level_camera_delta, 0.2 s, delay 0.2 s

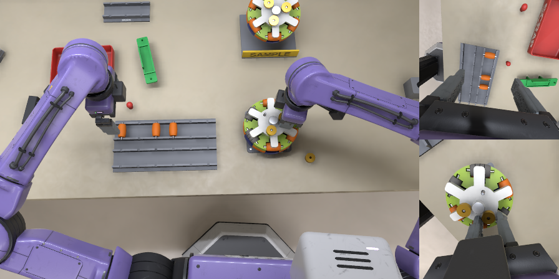R 195 866 315, 0 100 0, 25 -1 97, 32. L -219 788 307, 0 100 0, -3 0 100, 94. Base. Camera 963, 0 96 29, 100 0 0

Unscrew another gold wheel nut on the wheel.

R501500500499499500489 L500500500 B500500500
